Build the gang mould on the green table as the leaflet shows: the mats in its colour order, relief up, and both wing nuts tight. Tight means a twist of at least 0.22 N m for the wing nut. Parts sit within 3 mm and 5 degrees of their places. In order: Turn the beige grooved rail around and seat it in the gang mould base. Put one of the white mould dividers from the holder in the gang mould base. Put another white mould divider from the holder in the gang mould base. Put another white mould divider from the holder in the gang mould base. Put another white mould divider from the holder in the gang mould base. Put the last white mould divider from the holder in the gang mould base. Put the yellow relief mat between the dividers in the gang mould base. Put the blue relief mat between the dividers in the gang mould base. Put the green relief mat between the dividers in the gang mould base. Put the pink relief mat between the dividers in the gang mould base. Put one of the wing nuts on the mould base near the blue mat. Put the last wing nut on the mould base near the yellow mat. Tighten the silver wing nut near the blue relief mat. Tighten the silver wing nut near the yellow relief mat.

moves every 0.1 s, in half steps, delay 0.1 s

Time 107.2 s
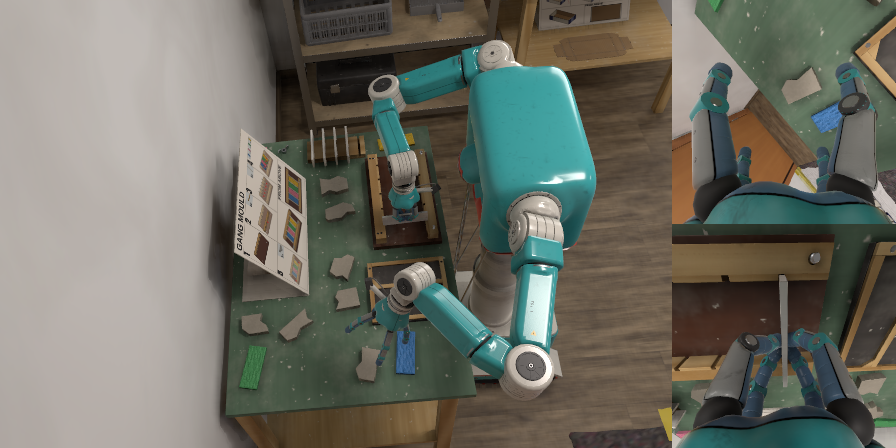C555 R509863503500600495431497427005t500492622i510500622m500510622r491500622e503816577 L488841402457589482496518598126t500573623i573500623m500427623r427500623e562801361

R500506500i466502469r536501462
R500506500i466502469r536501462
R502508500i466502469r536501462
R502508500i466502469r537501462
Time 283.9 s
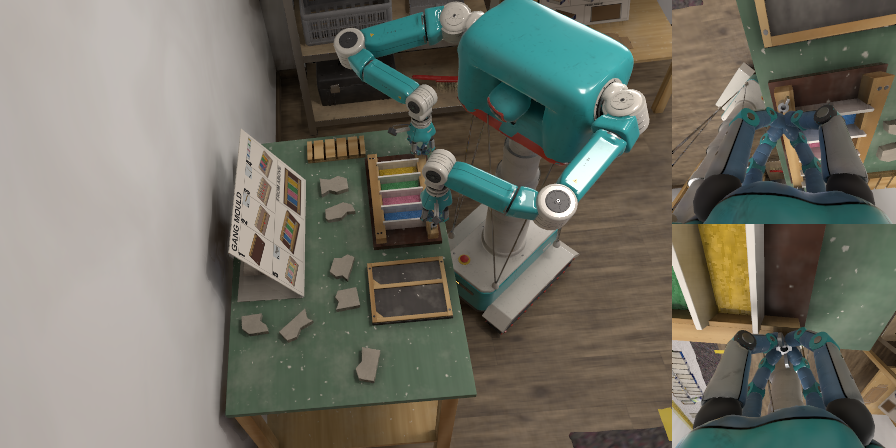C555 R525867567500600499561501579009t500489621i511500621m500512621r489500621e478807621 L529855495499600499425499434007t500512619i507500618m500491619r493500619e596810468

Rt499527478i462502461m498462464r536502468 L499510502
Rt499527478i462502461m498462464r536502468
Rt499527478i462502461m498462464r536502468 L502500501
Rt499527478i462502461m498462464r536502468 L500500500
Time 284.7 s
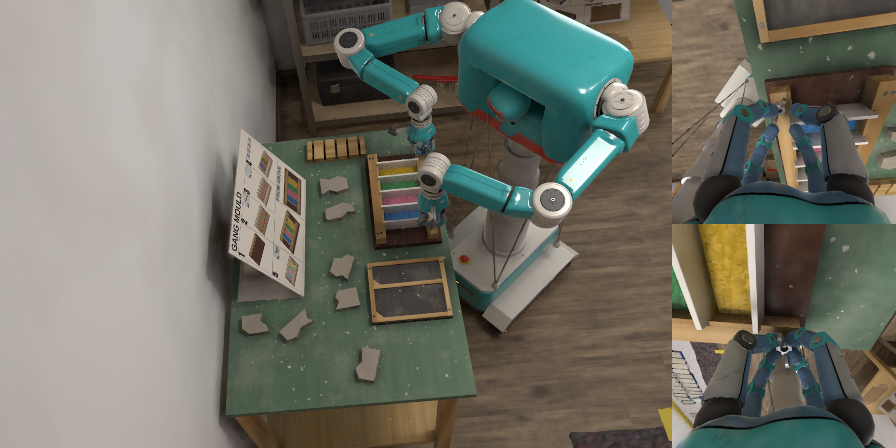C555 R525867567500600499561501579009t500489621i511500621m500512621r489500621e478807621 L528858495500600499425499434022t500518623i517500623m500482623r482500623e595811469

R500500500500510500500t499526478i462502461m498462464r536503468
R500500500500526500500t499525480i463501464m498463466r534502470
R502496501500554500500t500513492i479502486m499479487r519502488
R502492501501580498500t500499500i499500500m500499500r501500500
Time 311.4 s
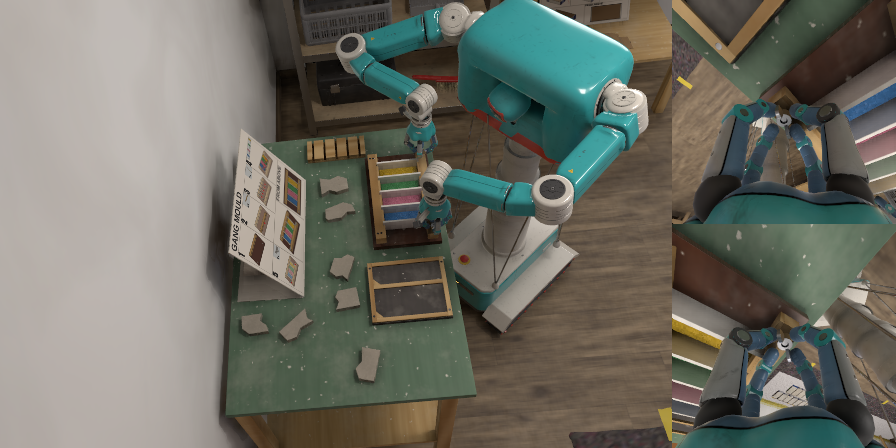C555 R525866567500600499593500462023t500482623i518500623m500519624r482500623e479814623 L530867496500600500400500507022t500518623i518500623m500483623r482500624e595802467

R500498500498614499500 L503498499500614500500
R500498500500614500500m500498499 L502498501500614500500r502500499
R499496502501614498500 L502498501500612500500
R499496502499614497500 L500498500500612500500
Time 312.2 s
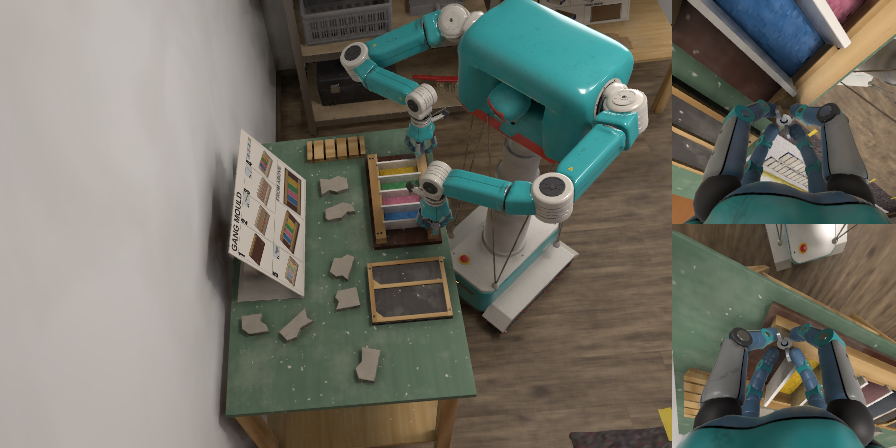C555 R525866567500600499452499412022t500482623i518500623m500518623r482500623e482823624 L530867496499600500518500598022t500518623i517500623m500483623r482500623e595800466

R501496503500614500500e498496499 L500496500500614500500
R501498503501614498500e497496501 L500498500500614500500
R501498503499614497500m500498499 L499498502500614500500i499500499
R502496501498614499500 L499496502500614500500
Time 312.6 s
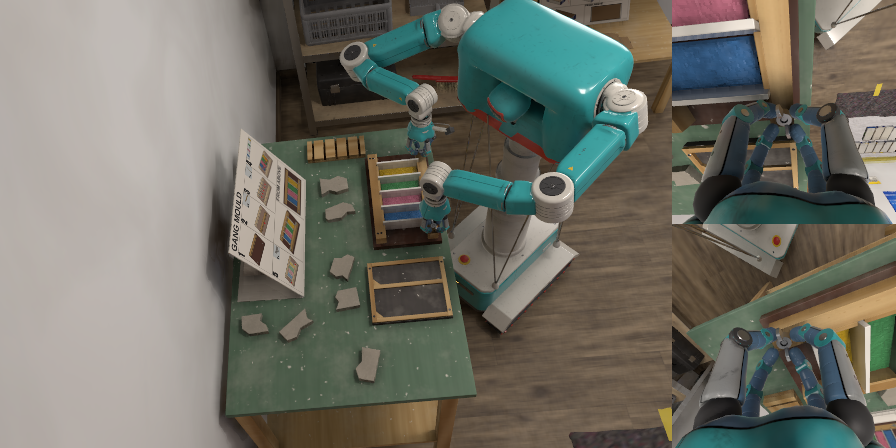C555 R525866567500600499401500488022t500482623i518500623m500517623r482500623e482823625 L530867496500600500591500542022t500518623i517500623m500483623r482500623e595800466

R504494502500604500500m500499499 L501494503500604500500
R504484502e496490494 L502482501
R502474501500498500500e483456493 L502472501500498500500
R499470502499442502500e483452493 L502470501500442500500
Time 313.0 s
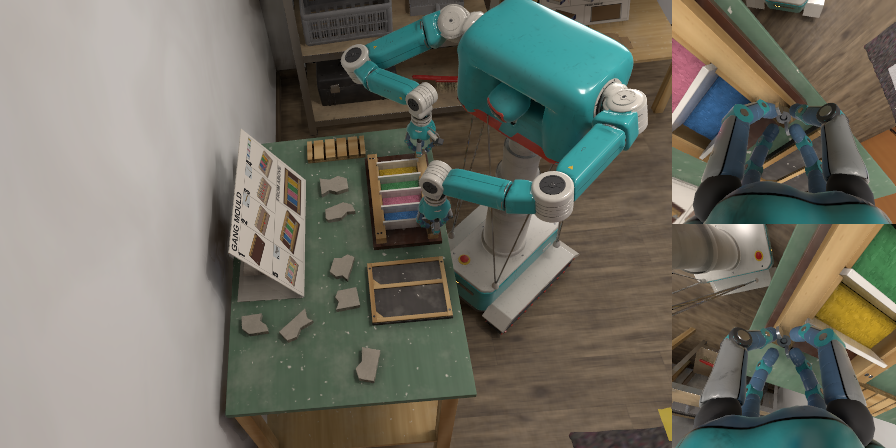C555 R525863567499600499402500519022t500482623i518500623m500517623r482500623e482822624 L530864496500600501599500513022t500518623i517500623m500483623r483500623e595798466

R501476503500404500500e489462495 L501476503500404500500
R501488503502388501500m500501500 L502486501498388499500i501500501r499500501
R500494500500384500500 L502494501498384499500
R500498500500384500500m500501501 L504498502500384500500
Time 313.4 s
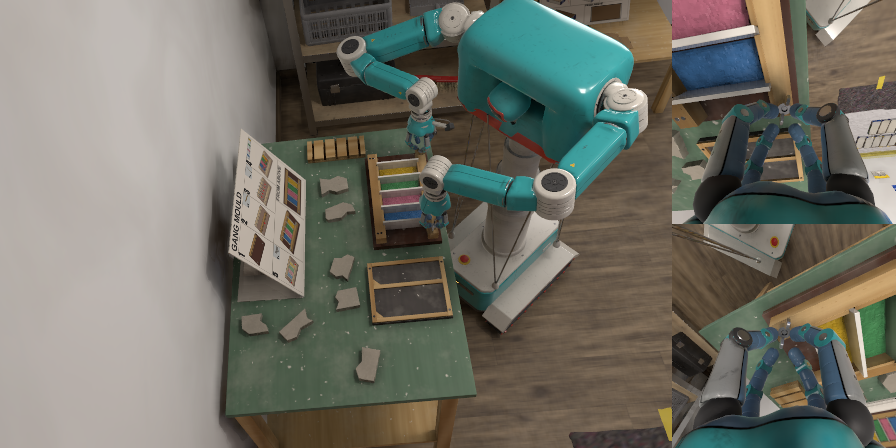C555 R525860567500600499417499445022t500482623i518500623m500517623r482500623e480815623 L530861496500600500562500579022t500518623i518500623m500483623r483500623e595796466

R500498500499384502500 L504498502500384500500
R500498500499384502500 L502498501500384500500
R500496500502386501500 L501498503500384500500
R500496500502386501500 L501498503500384500500
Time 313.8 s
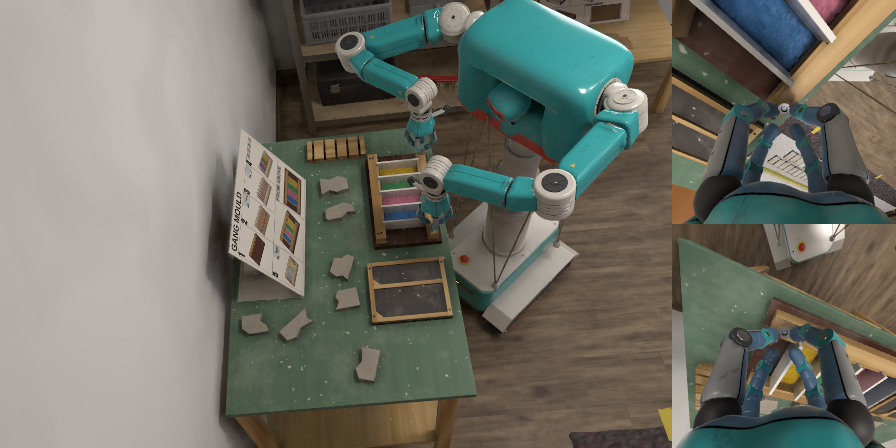C555 R525861567500600499487499401022t500482623i518500623m500518623r482500623e479811623 L530861496500600500481500598022t500518623i518500623m500483623r482500624e595797466

R501498498500384500500 L501498503499384502500
R503498499500384500500 L501496503499384502500
R502498501499384502500 L501496503500386500500
R502498501499384502500 L502496501500386500500
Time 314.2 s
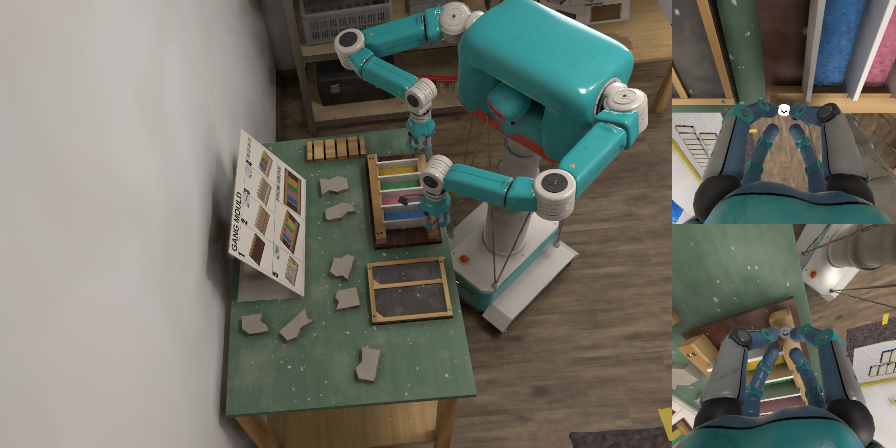C555 R525861567500600499567499426022t500482623i518500623m500518623r482500623e478807622 L530861496500600500413500550022t500518623i518500623m500483623r482500624e595797466

R502498501501384503500e496494498 L502498501500384500500
R502496501502384501500 L501498503500384500500
R504496502500384500500 L499498502500384500500
R502498501500386500500 L499496502500384500500
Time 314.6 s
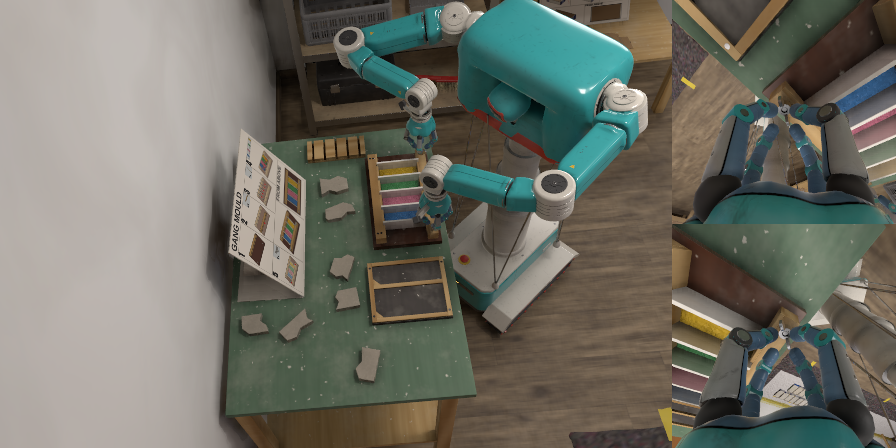C555 R525860567500600499600500503022t500482623i518500623m500518623r482500623e478805621 L530861496500600500406500467022t500518623i518500623m500483623r482500624e595797466

R502498501499386502500 L502496501500384500500
R504498502499384502500 L502496501500384500500
R504496502500384500500 L500498500500384500500e503510499
R501496503502384501500 L500498500500384500500
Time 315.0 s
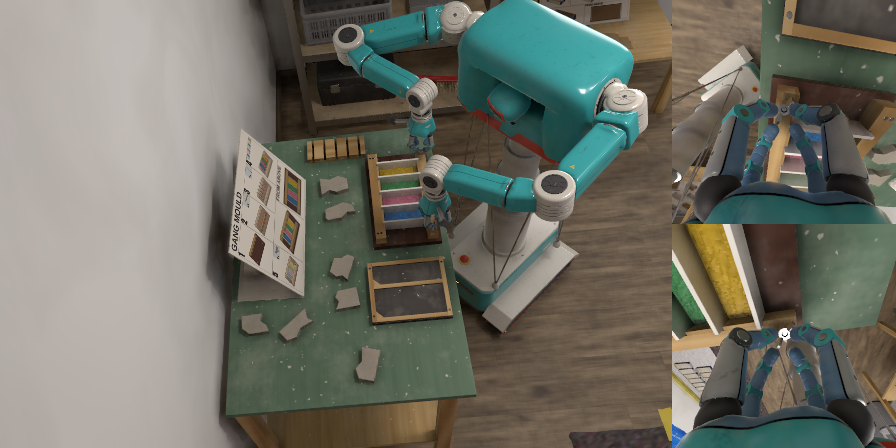C555 R526860567500600499555501584022t500482623i518500623m500518623r482500623e477802620 L530861496500600500474500403022t500518623i518500623m500483623r482500624e595798466

R501498503500384500500 L500498500500386500500
R503498503500384500500 L500496500500386500500
R503498503499392502500 L501498503500392500500
R502496501499432502500 L502498501500432500500
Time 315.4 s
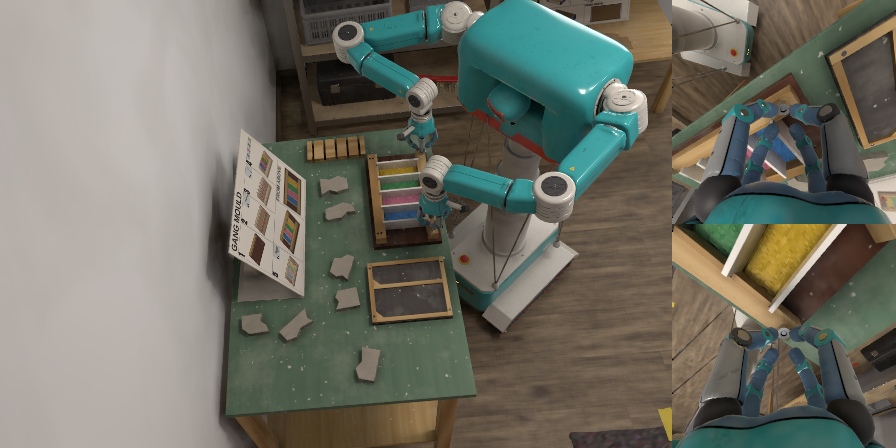C555 R526861567500600499485501599022t500482623i518500623m500518623r482500623e477799620 L530861496500600500545500411022t500518623i518500623m500483623r482500624e595799466

R499496502500476500500 L502498501500474500500
R501498503
hold
R502498501
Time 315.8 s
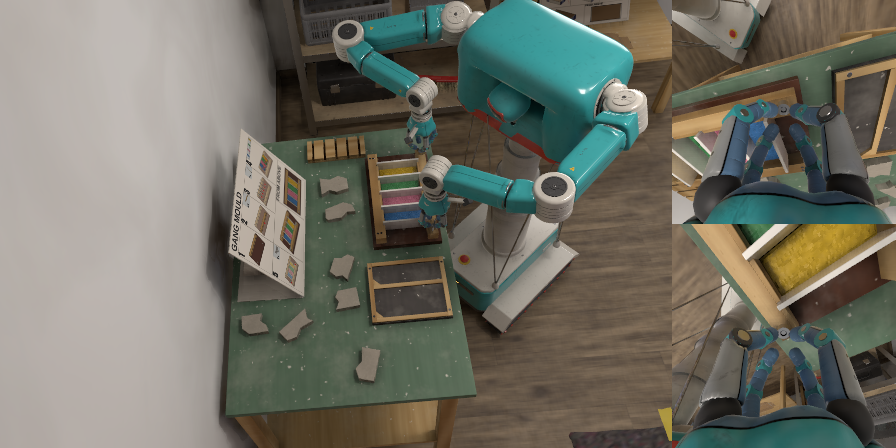C555 R526860567500600499474501597022t500482623i518500623m500518623r482500623e477799620 L530861496500600500555500417022t500518623i518500623m500483623r482500624e595800466

hold
R502504501500508500500 L501502503500504500500
R502516501500526500500 L501512503500508500500
R502522501500532500500 L502522501500510500500
R502524501500522500500 L502524501500512500500
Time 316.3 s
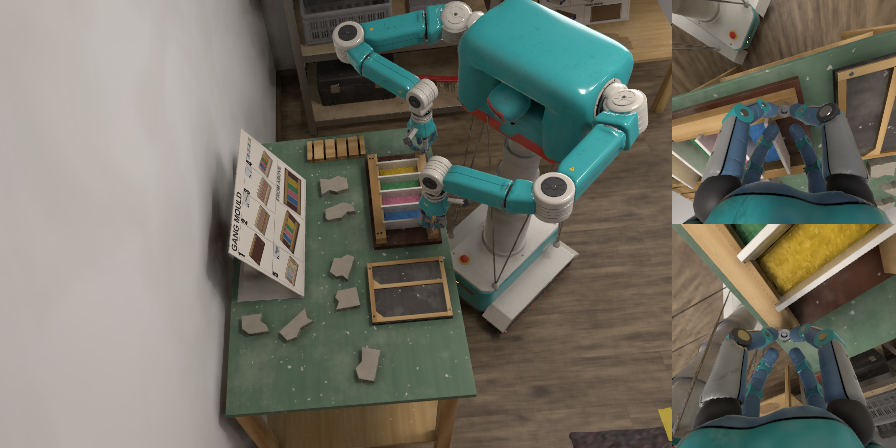C555 R526863567500600499486501599022t500482623i518500623m500518623r482500623e477802620 L530863496500600500552500415022t500518623i518500623m500483623r482500624e595801466

R502518501500534500500 L502516501500534500500
R501506498500572500500 L502506501500574500500
R501498498500600500500 L501500503500604500500
R500496500498608499500 L501498503500614500500
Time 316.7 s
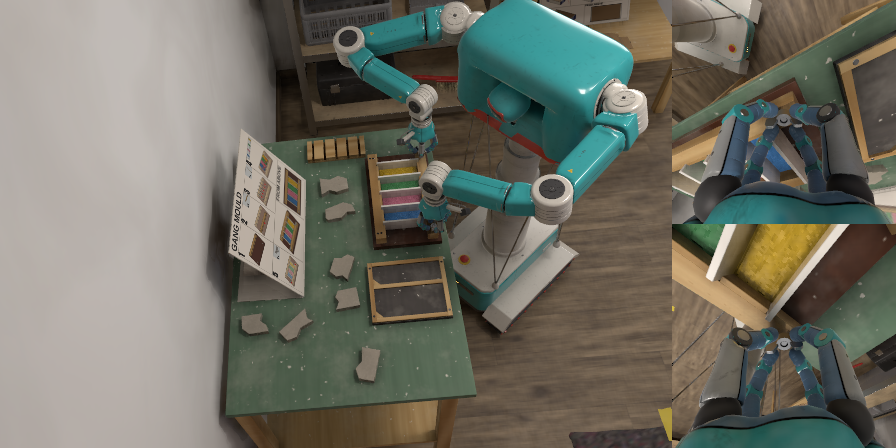C555 R526866567500600500536500593022t500482623i518500624m500518623r482500623e478806620 L530867496500600500505500400022t500518623i518500623m500483623r482500624e595802467

R500498500498610499500 L501496503499614502500
R500498500500610500500i499500499 L502496501499614502500m500499500
R500498500500610500500 L502496501500616500500
R500496500500610500500 L502496501500616500500t500499501
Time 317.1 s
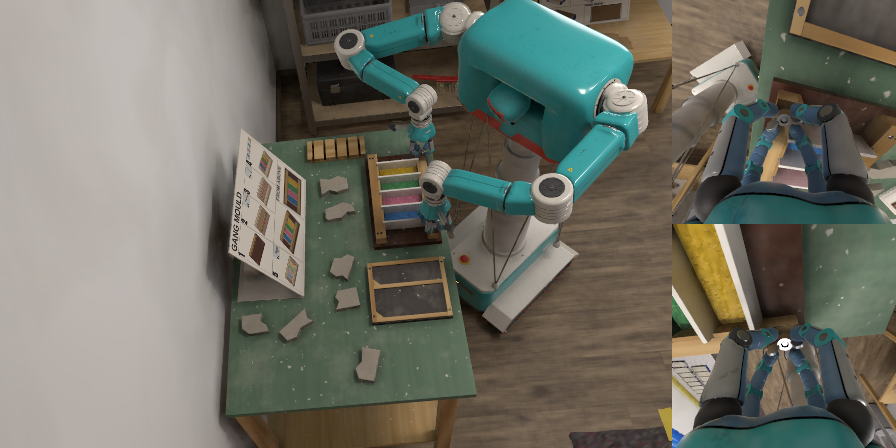C555 R526866567500600499588500547022t500482623i518500623m500518623r482500623e478810622 L530867496500600500436500423023t500518623i518500623m500482623r482500624e595801467

R500496500500610500500 L502496501500614500500
R500498500500610500500 L502498501500614500500
R500498500500612500500 L502498501500616500500
R499496502500612500500 L504498502500616500500m500501500
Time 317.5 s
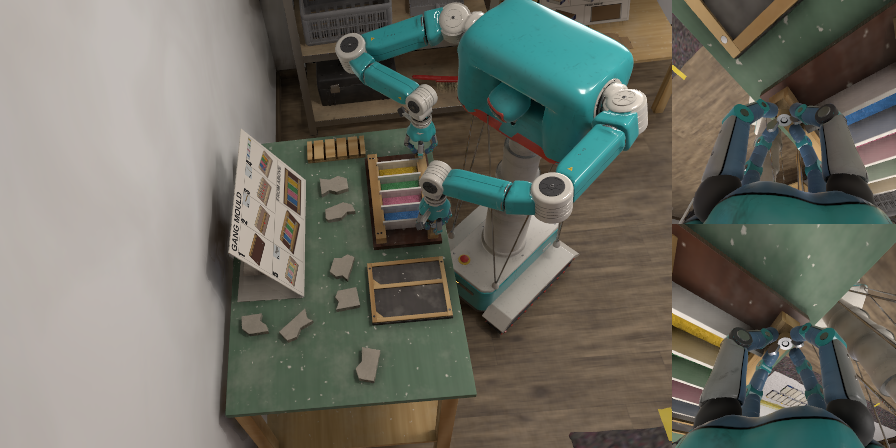C555 R525866567500600499595500468022t500482623i519500623m500518623r482500623e479814622 L530867496500600500400500498023t500518624i518500623m500482623r482500624e595800467

R501496503498610499500i498500500 L504498502500614500500t500499499
R502498501498610499500 L502498501500614500500t500499499
R501498503501610498500i497500499 L502498501500616500500
R501496503501610498500 L502498501500616500500t500499499
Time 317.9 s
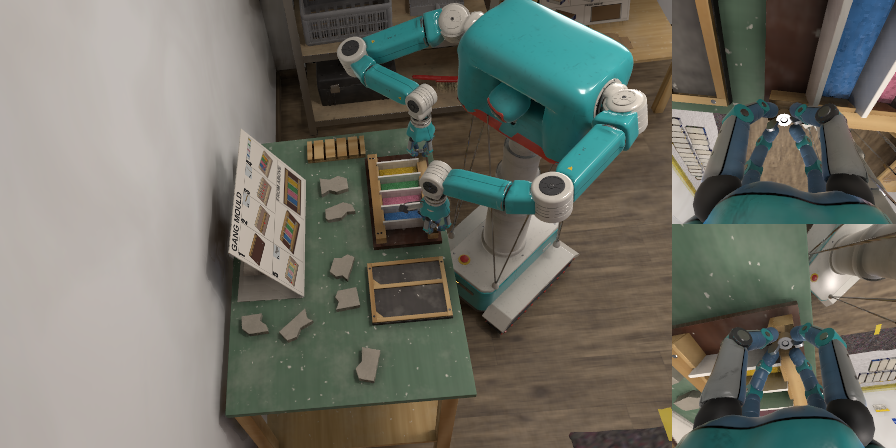C555 R525866567500600499541499409022t500482623i519500624m500518623r482500623e481819624 L530867496500600500433500574023t500518624i518500623m500482623r482500624e595800467

R502496501500598500500t500503499i495500498m500496499r504500499 L503496499500616500500
R502498501500576500500t500508497i488500495m500489495r511500495 L502496501500614500500
R500498500500560500500t500513494i480500490m500481490r519500490 L502496501500614500500
R500498500498554499500t500513493i477500487m500481489r522500488 L500498500500616500500
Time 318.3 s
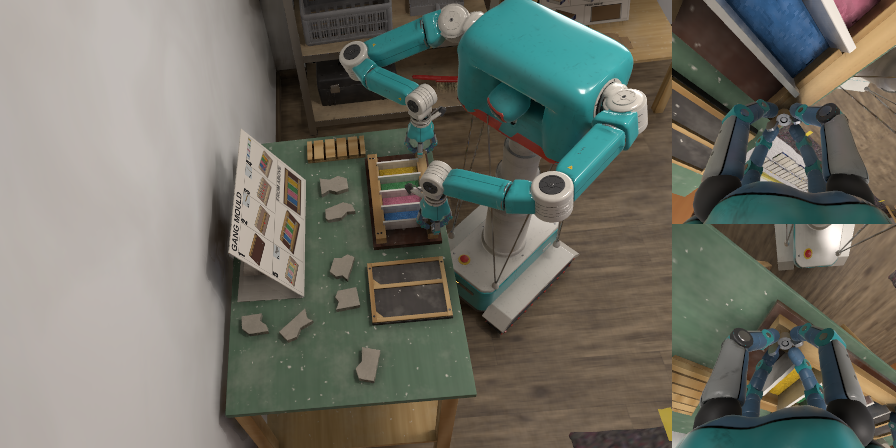C555 R525866567500600499478499403012t500487622i518500623m500513622r483500623e482823624 L530867496500600500511500599023t500518623i518500623m500482623r482500624e595799467

R500496500497546501500t500495503i498500500m500505503r500500501 L501494498500588500500
R502498501500500500500m500508504 L502498501500500500500
Rt500490505m500509504
Rt500489505i496500499
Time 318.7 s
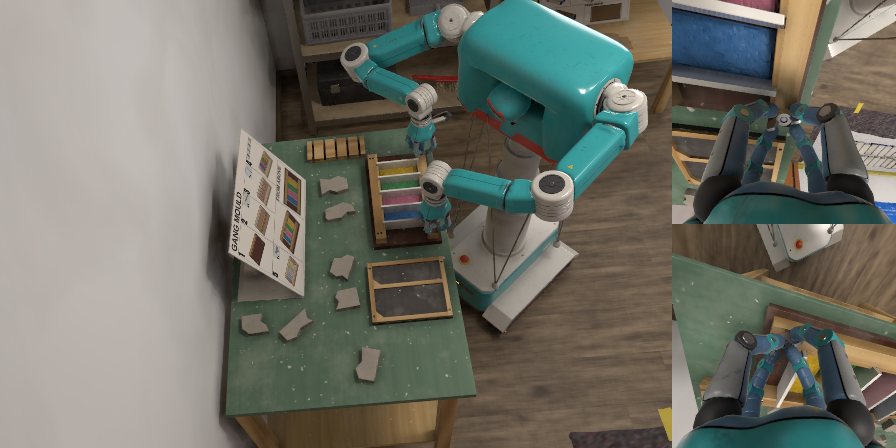C555 R525866567500600499463499407010t500491620i518500624m500514623r484500623e482823624 L530867496500600500543500590022t500518623i518500623m500482624r482500624e595799467

Rt500488505m500501500
Rt500493502i496500498m500499499
Rt500501499m500498499 Lt500500501
R499498502500506500500t500504498 L500496500500506500500
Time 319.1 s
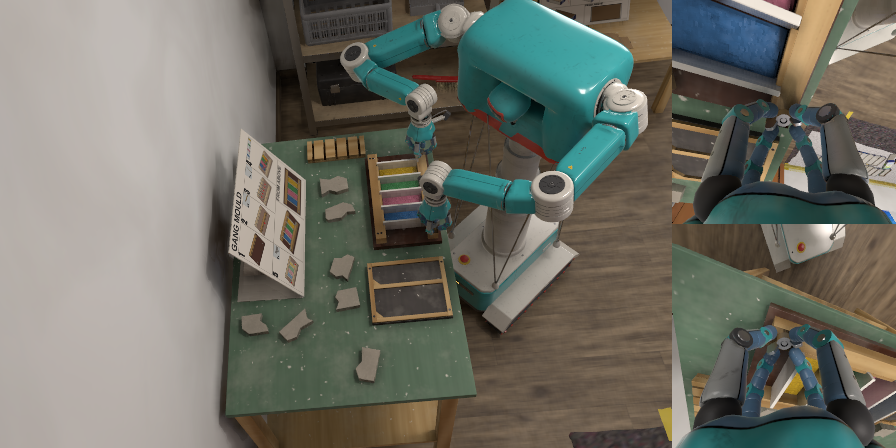C555 R525866567500600499464499407024t500479625i517500624m500517623r484500624e482823624 L530867496500600500542500591022t500517623i518500623m500482623r482500624e595799467

R497498501500518500500i496500498 L500496500500516500500
R497498501499524502500t500503499 L500496500500522500500
R499498502499524502500r501500499 L500496500500522500500
R500498500500518500500t500501500i494500498 L500498500500516500500t500500499
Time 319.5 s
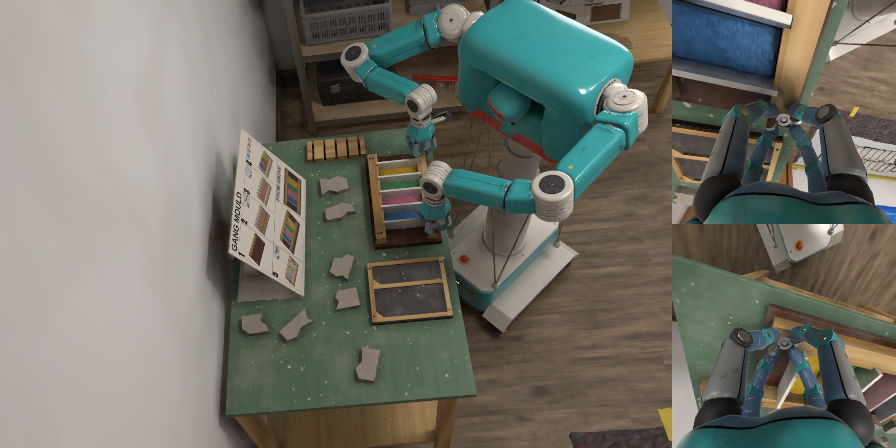C555 R525866567500600499453499412019t500484623i518500624m500516623r484500624e483824625 L530867496500600500553500585022t500518624i518500623m500482623r482500624e595799467

hold
Ri493500497
Lt500499499
Ri493500497r502500499
Ri492500497 L502496501500502500500
R497498501r503500499 L502496501500504500500
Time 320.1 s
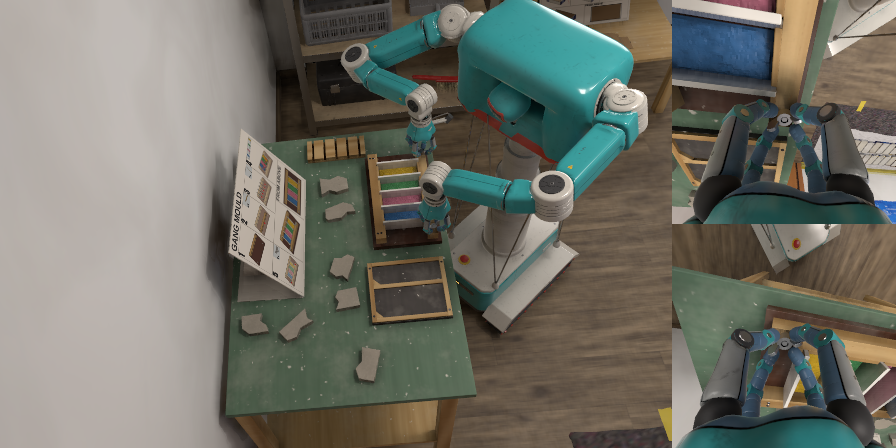C555 R525866567500600499449499414018t500484623i518500624m500516623r483500623e483825625 L530867496500600500557500582023t500519623i518500623m500482623r482500624e595799467

L502488501500498500500
Ri491500497 L502476501500486500500t500498500
Rr503500499 L500470500500456500500t500498499m500500499
L500472500500420500500
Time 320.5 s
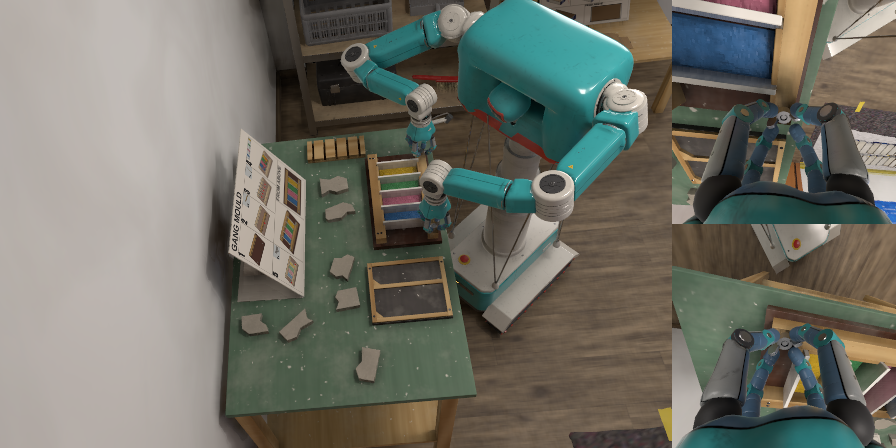C555 R525866567500600499449499414018t500484623i518500624m500516623r483500623e483825625 L530864496500600500550500586023t500518623i518500623m500482623r482500624e595797466

Ri490500496 L501482503500398500500t500499500
Rr504500499 L501492503500394500500t500501501
L501496503500392500500m500500501
L502498501500392500500
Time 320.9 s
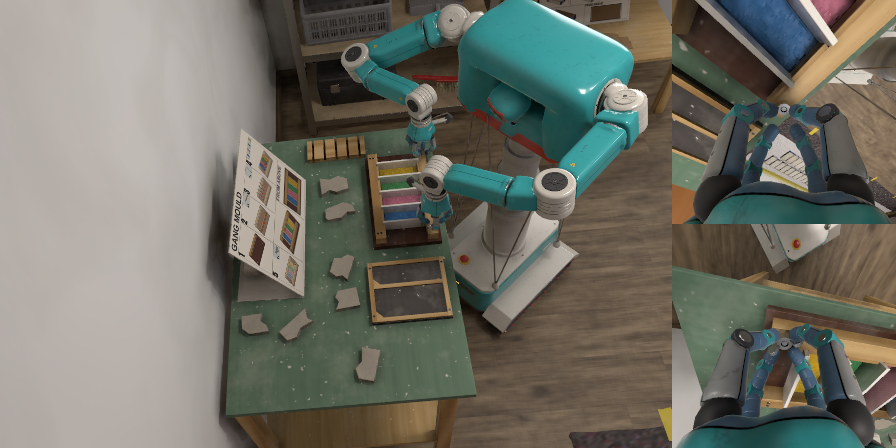C555 R525866567500600499449499414018t500484623i517500624m500516623r483500623e483825625 L530861496499600500479500598022t500517623i518500623m500482623r482500624e595796466

Ri489500495 L500498500500392500500
L499498502500392500500
Rr505500498 L501498503500392500500
L501498503500392500500
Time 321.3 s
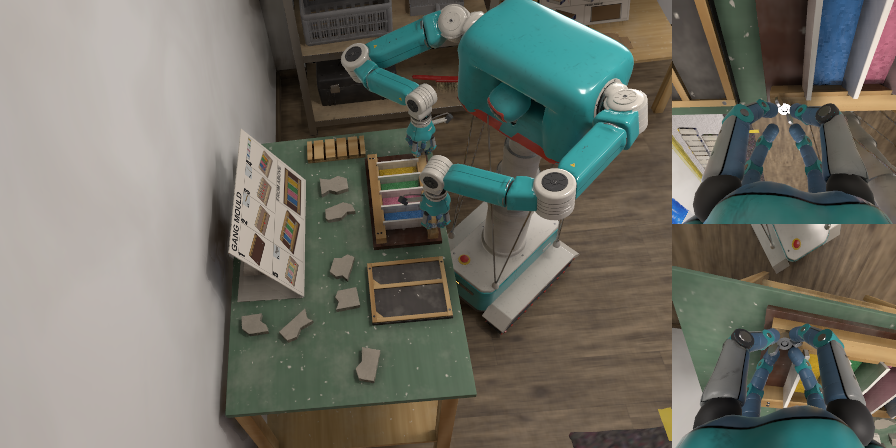C555 R525866567500600499449499414018t500484623i517500624m500516623r483500624e483825625 L530861496500600500415500553022t500518623i518500623m500482624r482500624e595796466

Ri488500495 L499498502500418500500
L499498502500462500500
hold
Ri488500494
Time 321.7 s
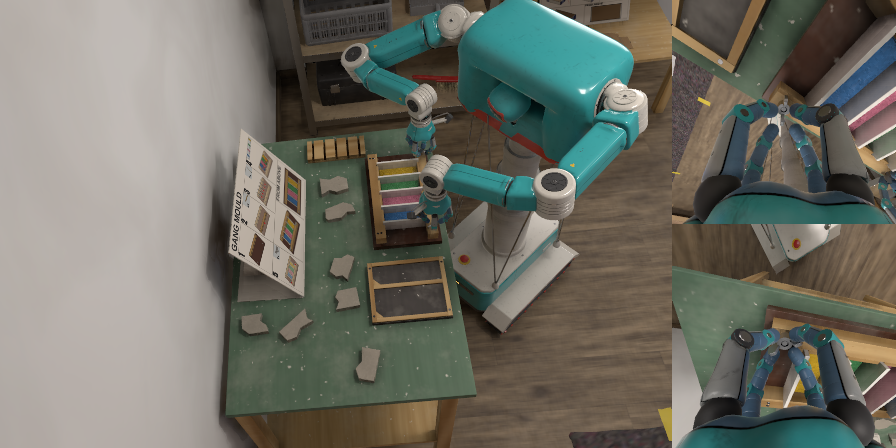C555 R525866567500600499449499414018t500484623i517500624m500516623r484500624e483825625 L530861496500600500400500508022t500518623i518500623m500482624r482500624e595796466

Ri487500494
L502504501500510500500
Rr506500498 L502516501500526500500
Ri487500494 L502524501498530499500
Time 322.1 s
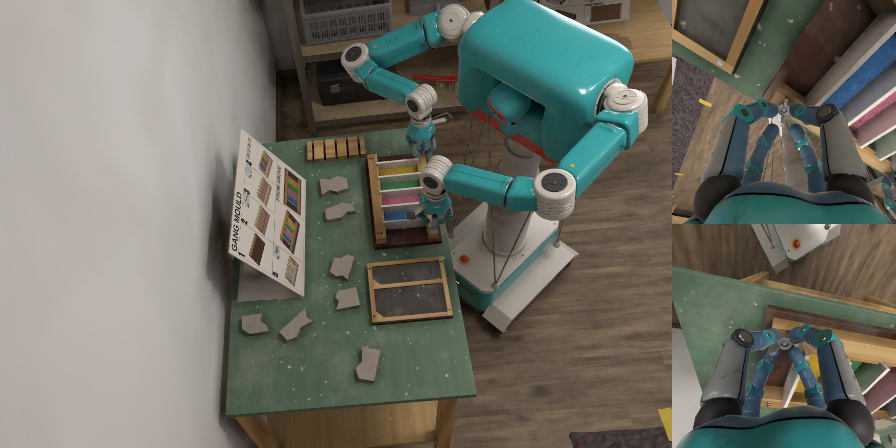C555 R525866567500600499449499414018t500484623i517500624m500516623r484500624e483825625 L530863496500600500402500517022t500518623i518500623m500482624r482500624e595797466

L500526500498522499500
Rr506500497 L499516502500536500500
Ri486500493 L500506500500566500500t500499500i499500500m500502500r502500500
L500498500500574500500t500497499i496500498m500505498r505500498
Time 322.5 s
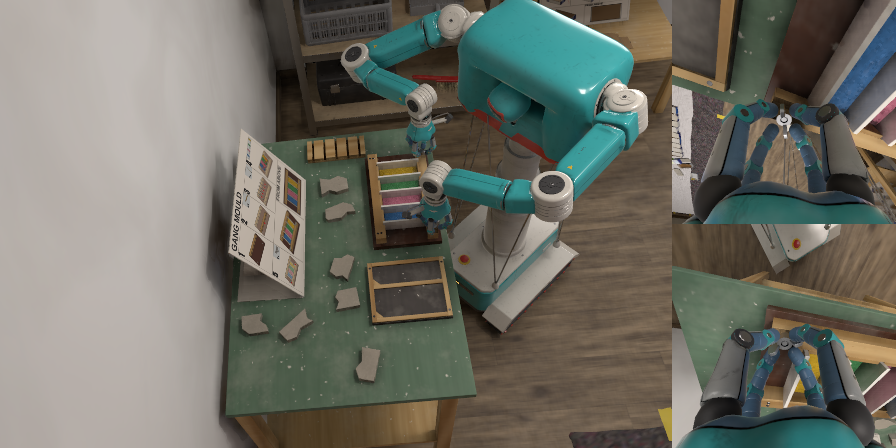C555 R525866567500600499449499414018t500484623i517500624m500516623r484500623e483825625 L530867496500600499412500548022t500517623i518500623m500483624r482500624e595799467

L500498500500564500500t500492497i489500495m500512495r512500495
Ri486500493 L502498501500554500500t500499500i498500500m500501500r502500499
L502496501500550500500m500497502
Ri485500493 L500496500500550500500t500502501
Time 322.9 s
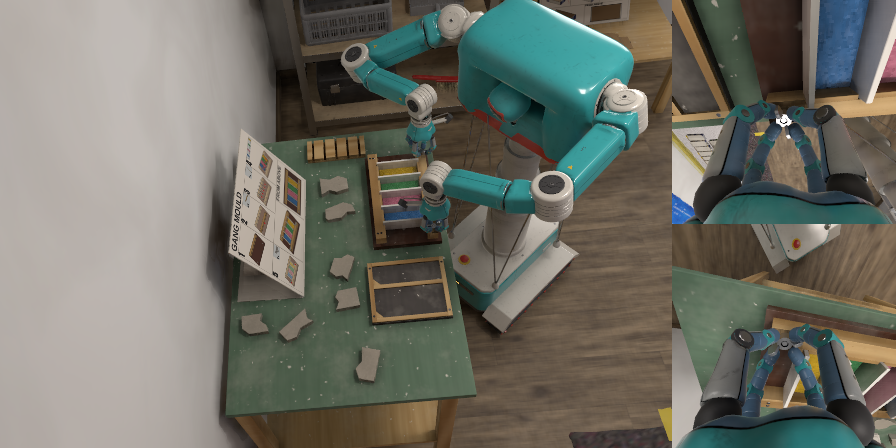C555 R525866567500600499449499414018t500484623i517500623m500516623r484500623e483825625 L530867496500600500440500580016t500515623i518500624m500486623r483500624e595799467

Rr507500497 L500498500500550500500i497500500
L500498500500550500500r503500499
L502498501501550498500i497500499m500500499
L502498501501542498500i496500499r504500499
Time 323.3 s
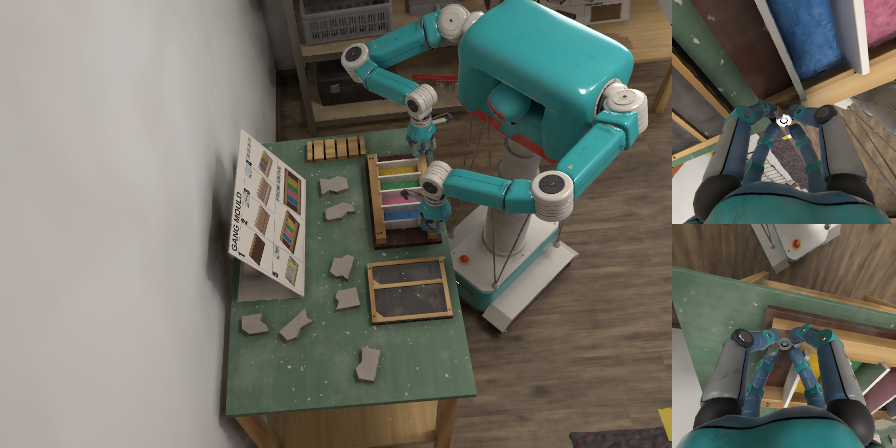C555 R525866567500600499449499414018t500484623i517500623m500516623r484500623e483825625 L530867496500600500472500596018t500516623i517500624m500484624r482500624e595799467

L502498501500530500500i496500498
R500498500500500500500i484500492 L500498500500494500500r505500498
Li495500498
Lr506500498
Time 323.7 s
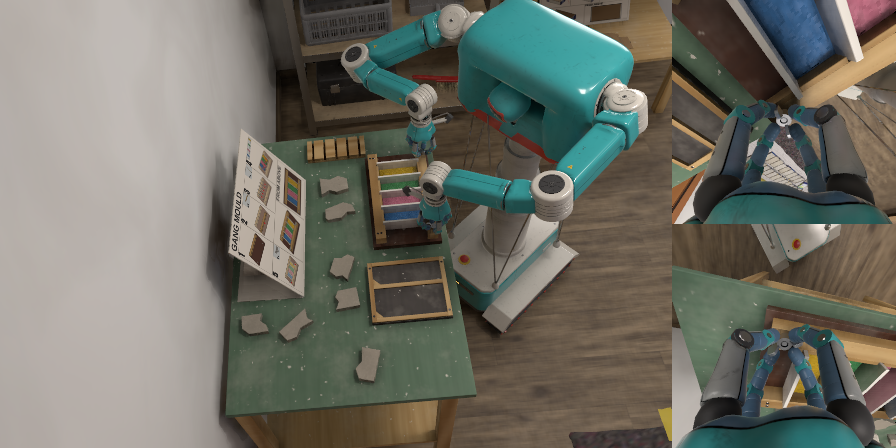C555 R525866567500600499450499414018t500484623i516500623m500516623r483500623e483825625 L530867496500600500476500597018t500516623i517500624m500485623r483500624e595799467

Rr508500497
R499498502 Li495500498r506500498
L502498501500504500500
L502498501500512500500r506500497
L502498501500518500500r507500497
Rr509500497 L502498501498522499500
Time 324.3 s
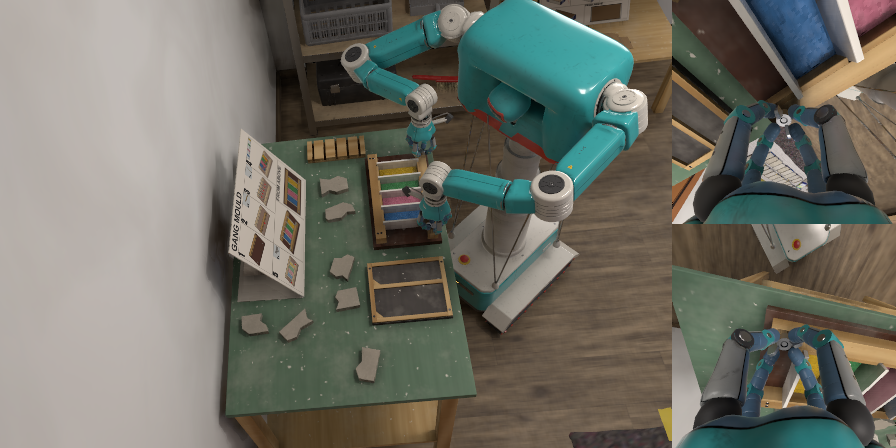C555 R525866567500600499450499414018t500484623i516500623m500516623r483500623e483825625 L530867496500600500481500598018t500516623i517500624m500484623r483500624e595799467

L502498501498522499500i494500497
L500498500500514500500i493500497
Rr509500496 Lr508500497
L502498501500504500500i492500497
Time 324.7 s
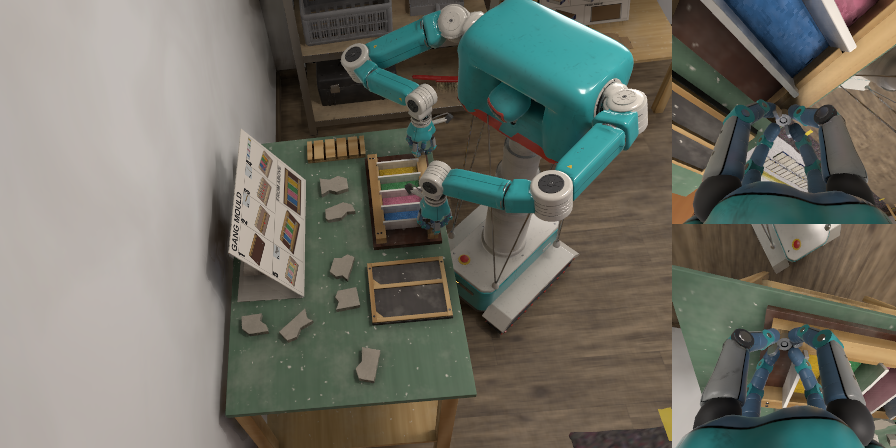C555 R525866567500600499450499414018t500484623i516500623m500516623r484500624e483825625 L530867496500600500491500600018t500516623i517500624m500484623r483500624e595799467

Lr508500496
R499498502500500500500t500496500i489500493m500504500r505500496 L500498500500500500500t500505500i496500497m500495500r504500496
R499498502500482500500t500494500i491500493m500506500r502500496 L500498500500482500500t500506500i499500497m500494500r501500496
R499498502500466500500i492500494r501500497 L502496501500464500500i500500497r500500497
R500494500500464500500i494500495r500500498 L502492501499462502500i501500498r500500498
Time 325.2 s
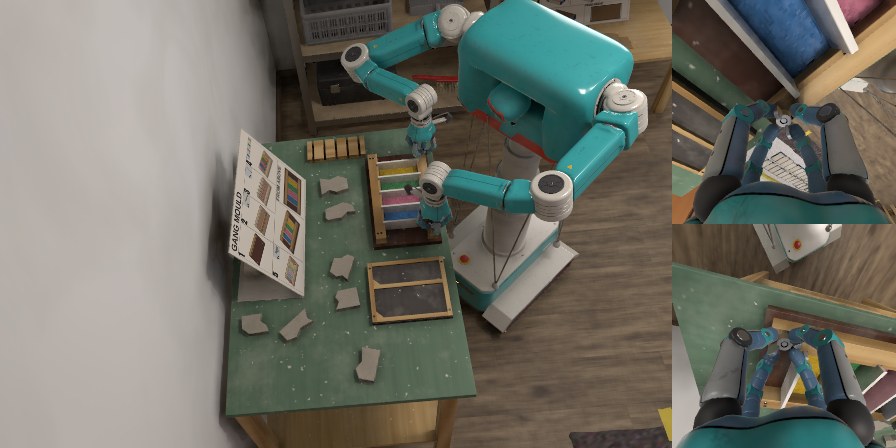C555 R525867567500600499458499409026t500480623i515500621m500520623r484500622e482824625 L530867496500600500482500598026t500520623i517500622m500481623r483500622e595799467

R500488500500470500500i497500497r499500499 L502488501499470502500r499500500
R500480500499482502500i499500498r497500501 L501480503500484500500i504500502r497500501
R497470501i501500500r495500502 L502472501r496500502
R494462504499500502500i503500501r496500503 L506460496i503500502
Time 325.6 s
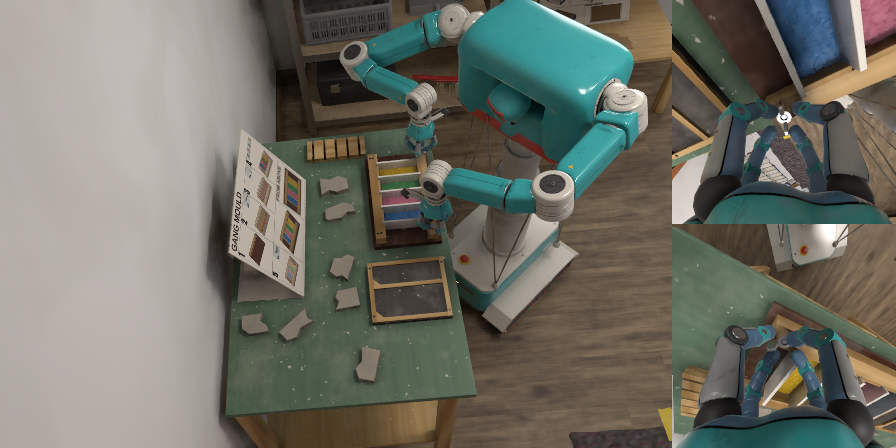C555 R525864567500600499475499403030t500478623i513500619m500522623r482500621e481821624 L530865496500600500464500593029t500521623i519500622m500479623r481500621e595797466

R484458508498504504500i506500504r497500502e485454509 L517454490497498501500r498500502
R457462521496508509500i507500504e484434539 L543460470492496503500
R430466531494510515500i506500503 L568470451489492506500
R409468540491512520500 L589476433486488507500
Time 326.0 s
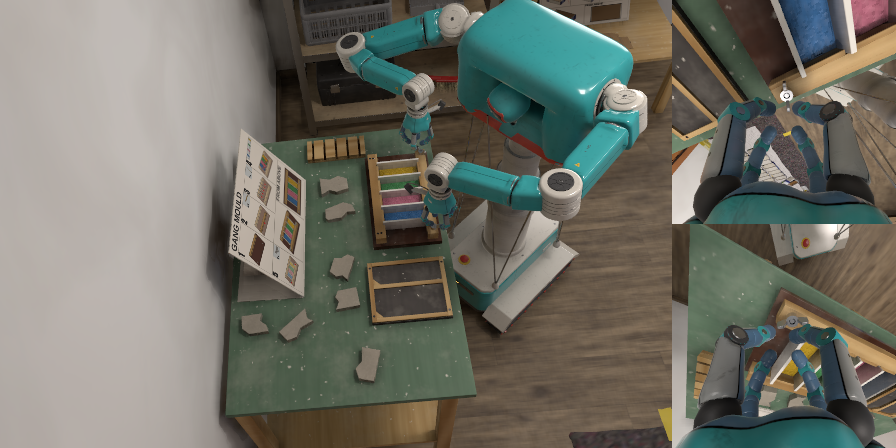C555 R518856570495600497471495404030t500478623i519500622m500522623r479500623e478809632 L536857491498600496462503592030t500521623i521500623m500479623r478500623e604791459

R399470544491514522500 L601476425485488509500
R393468548488516523500 L604476422485488511500
R391468548488516523500 L606476423485488511500
R394468546488514523500 L606476423484486508500
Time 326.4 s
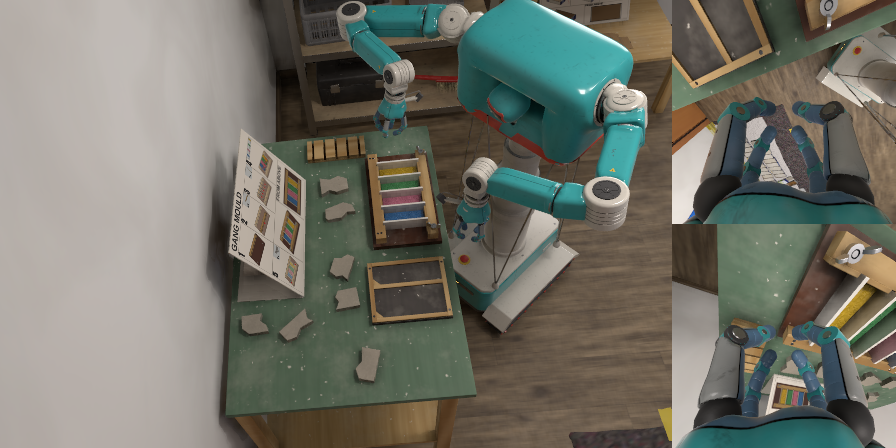C555 R495849579478597490463482409030t500478623i521500623m500522623r479500623e483796655 L558852475491598484453510588030t500521623i521500623m500479623r478500623e628785448

R396470545486514522500 L604478422485486509500
R407474541487512521500 L602478422485488511500
R423476535490510518500 L604476422485488511500e634472506
R444482524493508512500 L604476422485488511500e637468521
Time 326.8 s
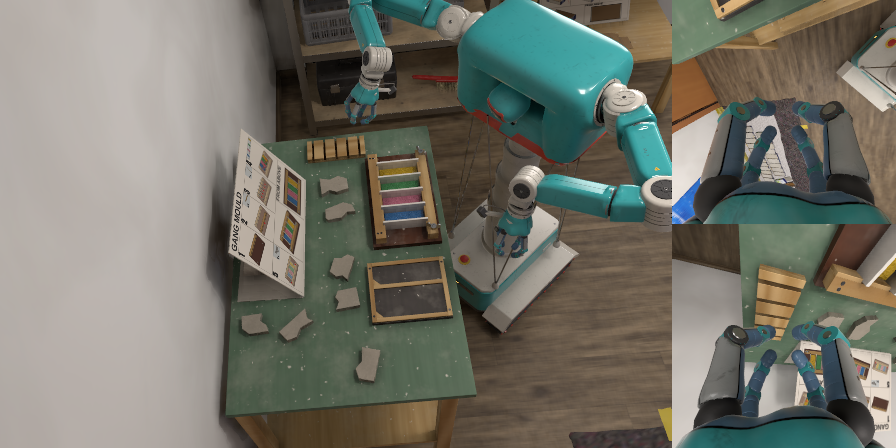C555 R473844588462591484458468415030t500478623i521500623m500522623r479500623e491785669 L580847458486595472444515581030t500521623i521500623m500479623r478500623e657780446

R461488516494506508500 L600478423486488512500
R481492509 L591480432489488511500
L577482441489490511500
L557486457491494507500
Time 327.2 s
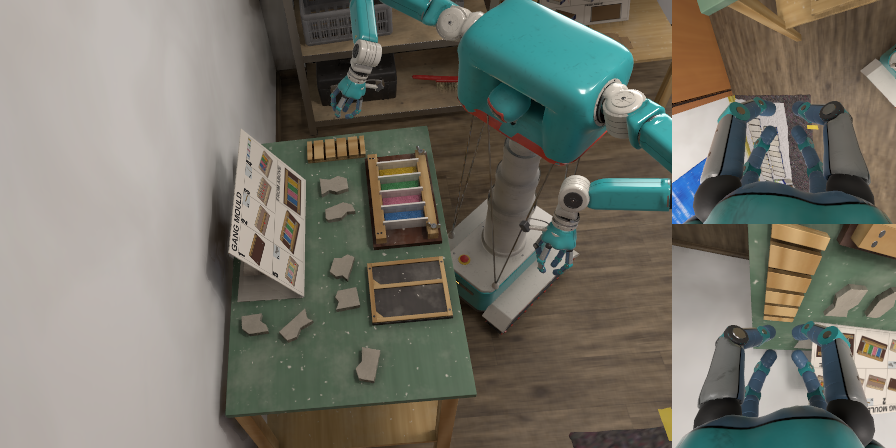C555 R466841591457589483457463418030t500478623i521500623m500522623r479500623e493782671 L601843442481590462436518574030t500521623i521500623m500479623r478500623e683775454

L538490472494496504500
L519494486
hold
hold
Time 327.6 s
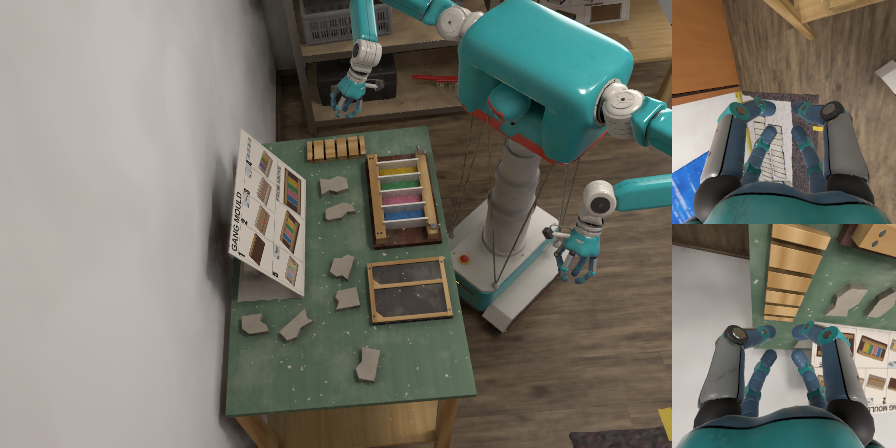C555 R466841591457589483457463417030t500478623i521500623m500522623r479500623e493782671 L608841436479588458433519572030t500521623i521500623m500479623r478500623e689774458

R500498500
hold
hold
hold
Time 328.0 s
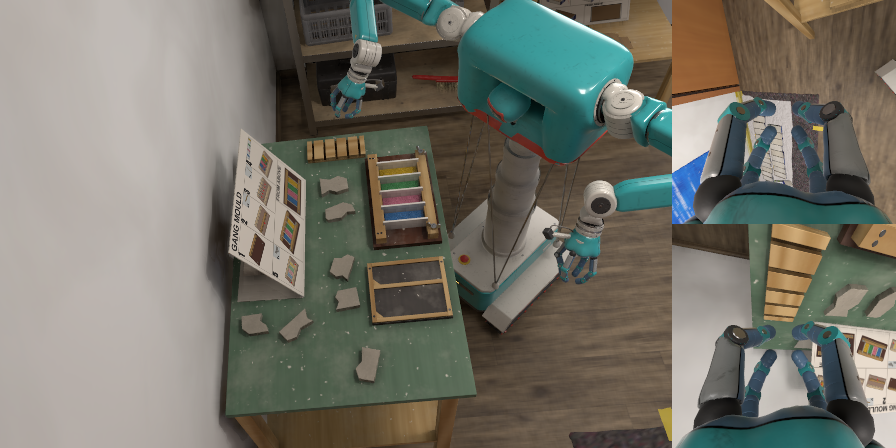C555 R466841591457589483457463417030t500478623i521500623m500522623r479500623e493782671 L608841436479588458433519572030t500521623i521500623m500479623r478500623e688774458

L500496500
hold
hold
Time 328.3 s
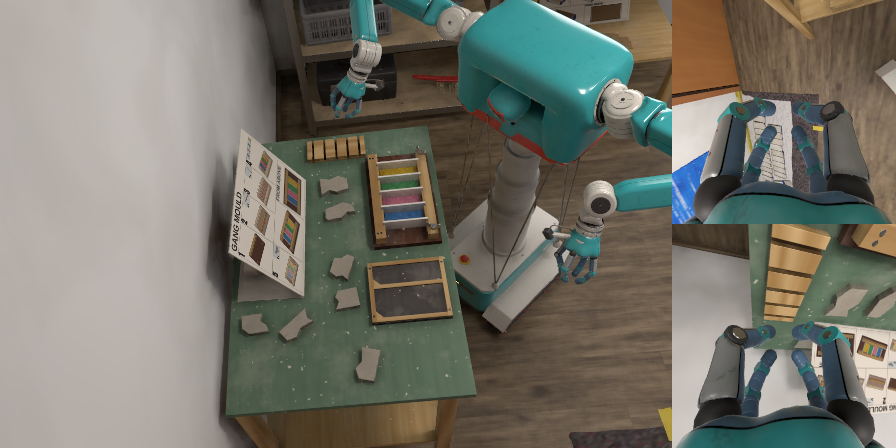C555 R466841591457589483457463417030t500478623i521500623m500522623r479500623e493782671 L608841436479588458433519572030t500521623i521500623m500479623r478500623e688774458

hold
hold
hold
hold
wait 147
done
